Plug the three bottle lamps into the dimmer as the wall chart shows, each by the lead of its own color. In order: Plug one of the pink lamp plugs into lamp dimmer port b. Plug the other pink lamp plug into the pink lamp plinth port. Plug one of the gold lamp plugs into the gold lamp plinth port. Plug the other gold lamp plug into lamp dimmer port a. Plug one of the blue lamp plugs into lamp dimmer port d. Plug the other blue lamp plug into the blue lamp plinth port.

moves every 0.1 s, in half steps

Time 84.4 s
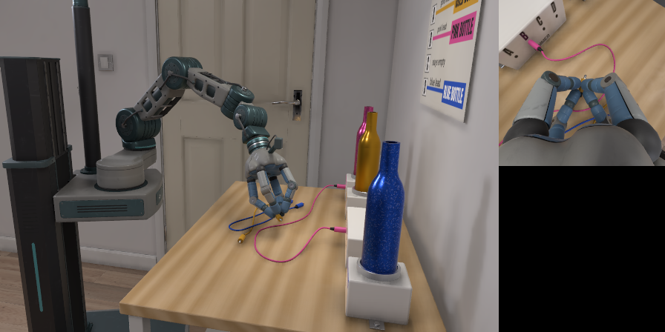C514 R518586482529578445411543515012t500484655i511500654m500516657r483500657e448506558

R521504505502464499500
R519504504499462498500
R519502504499462498500e490486482
R519502504500462500500e499480481
R519504504502464499500e501486477
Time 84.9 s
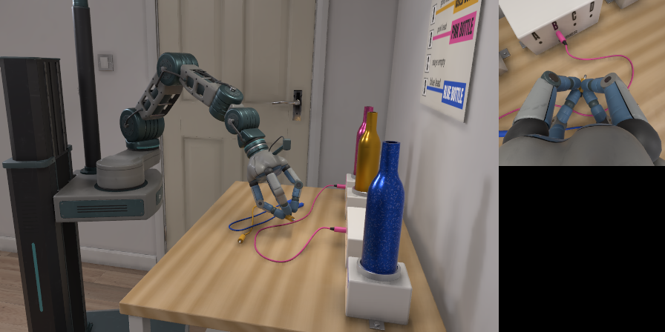C514 R524586483545578457411543485012t500484655i511500654m500516657r483500657e445504554

R521504505502464499500e503490476
R519504504502464499500e505496472
R522506504499462498500e509498470
R522508504501462497500
R521510505502462499500
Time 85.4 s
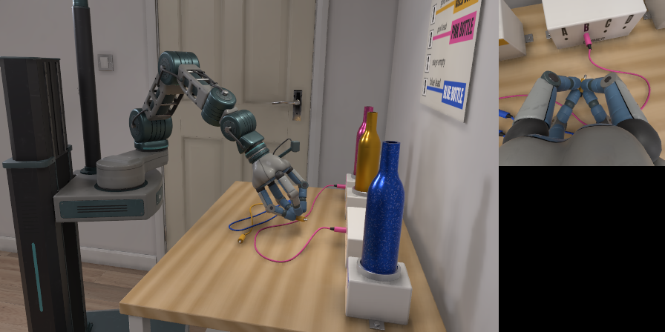C514 R530588485558578475421544457012t500484655i511500654m500516657r483500657e447503547

R518516502502464499500
R517528503500472500500
R514534503500482500500
R509536503
R503530501502496499500
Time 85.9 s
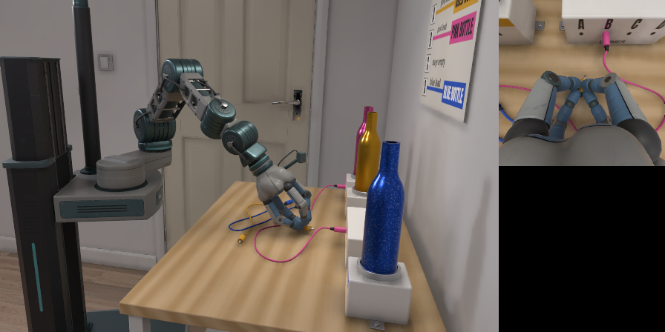C514 R533595486561578485430544444012t500484655i511500654m500516657r483500657e451508540

R500518500t500498501i504500502m500499499r502500499
Rt500493502i510500503m500505500r495500500
Rt500490502i514500503m500510501r491500501
Ri512500502m500510501r490500501
Rm500510502r491500502
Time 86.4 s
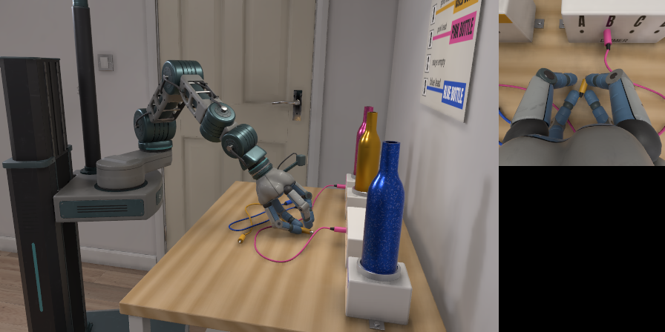C514 R533596486562578486431545443026t500475657i523500657m500520656r480500656e451509539

Ri503500500m500510502r491500502
Rm500510502r491500503
R498504501r491500503
R494490502m500509503r491500503
R483476504m500509503r491500503
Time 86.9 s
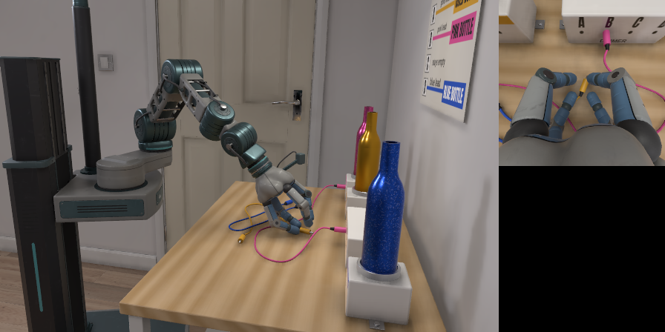C514 R532595486561578486431545443036t500474658i526500657m500529658r472500658e451508539

R467464508m500505502
R452458511m500497500r502500500e469454521
R444462514m500495499r505500499e471446522
R446470513m500495499e473452521
R455478511r503500499e480464516
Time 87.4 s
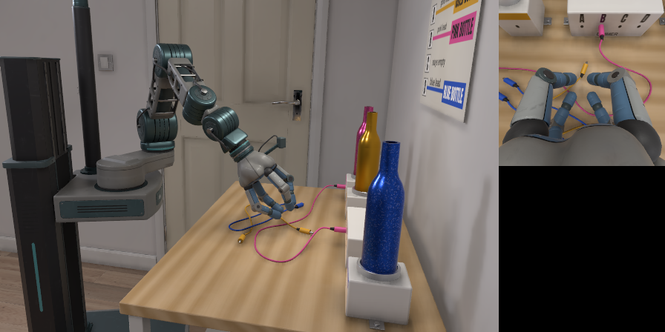C514 R520585490562577486431545443034t500474658i526500657m500527658r473500658e443498544

R466482506e488474511
R482492502
R494498502
hold
R500500500
hold
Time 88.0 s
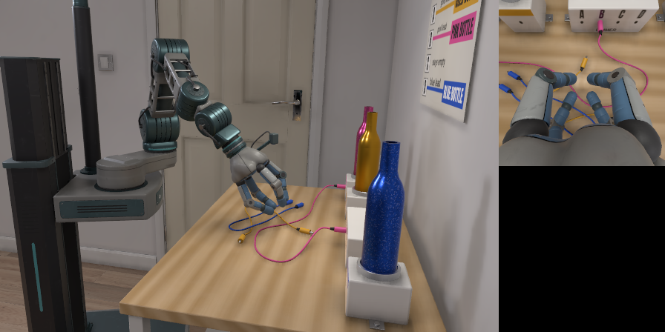C514 R516584490561578486431545443033t500474658i526500657m500526658r473500658e442494546

R511504498500506500500
R524512493499514498500
R538520491499522498500
R544522490499530498500
R545524489499532498500
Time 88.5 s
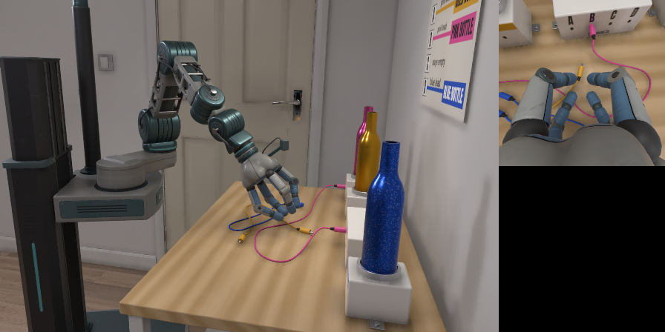C514 R524588488559577476422545456033t500474658i526500657m500526658r474500658e446496547

R548524489499532498500
R545526489499528498500
R543528488497518499500
R532528490497510499500
R518526495
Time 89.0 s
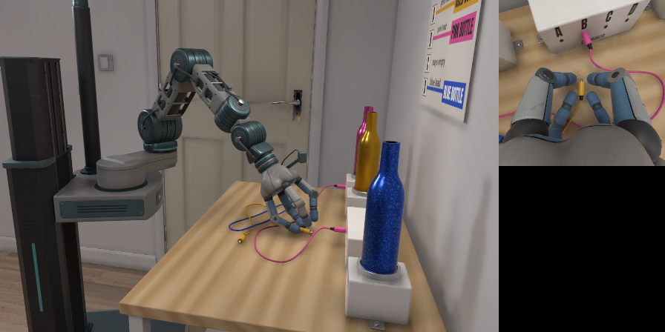C514 R534595485554577465416545470033t500474658i526500657m500526658r474500658e457501546

R508518497t500505500i495500500m500495500r505500500
R502512499
Rt500505500i495500500m500496501r503500501
Rt500505500i495500500m500497501r503500501
Rt500505500i495500500m500502501r497500501
